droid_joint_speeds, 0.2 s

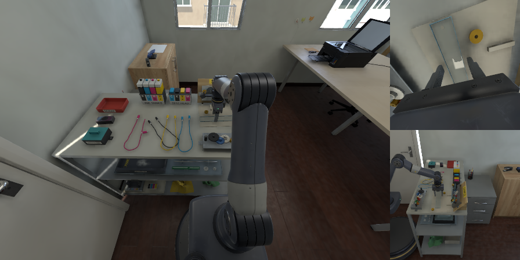R joints -3 47 64 0 69 90, 607 28 28, -1 0 -100, 100 4 -1, 59. Torso joints 422. Base. Head 0 50. Camera 19 153 594, 64 0 -77, 0 -100 0

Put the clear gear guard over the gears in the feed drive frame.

[0.00, 0.04, 0.08, 0.00, -0.16, 0.00, 0.46, 0.000, 0.000, 0.000, 0.00, 0.00, 0.00]
